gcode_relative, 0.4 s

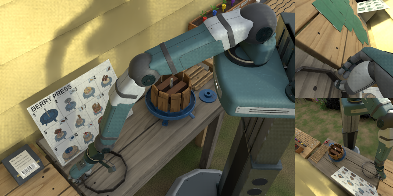R 629 171 24, 9 -17 -98, 86 51 0, 14, tips 15 33 124, 21 62 125, 4 63 125. Base. Camera 323 768 1153, 4 -68 -73, -100 -5 -1

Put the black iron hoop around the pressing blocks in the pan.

G91 G1 X0.3 Y0.1 Z-13.3 A0.0 B0.0 C0.0 S12.8
M100 (thumb) 0.1 -1.9 0.9
M100 (index) 0.0 0.9 0.9
M100 (middle) -1.0 -0.4 0.5
